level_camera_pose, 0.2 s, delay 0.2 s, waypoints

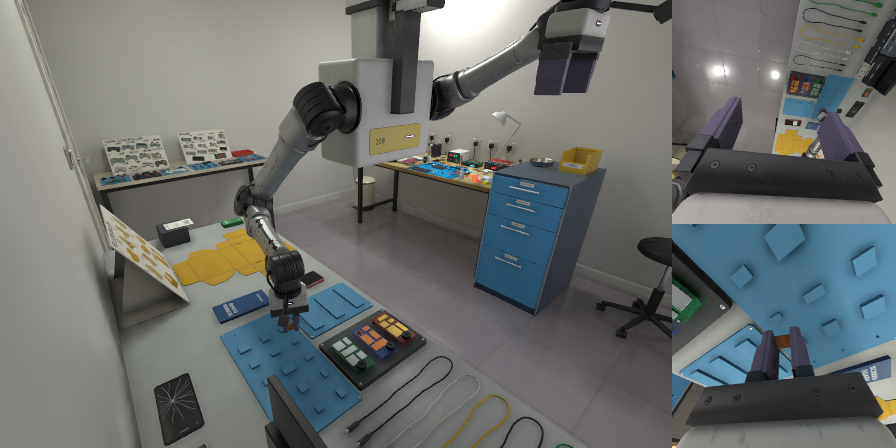R -133 580 669, -1 100 0, -97 -1 -23, 17. L 379 14 583, 0 100 0, -80 0 -59, 94. Base. Camera 1449, -1 40 91, 100 2 0
R467645417499600500403499477017 L595503396500600500420500441094 B500500500

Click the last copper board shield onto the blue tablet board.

R497645420499600499410499457009 L595504396
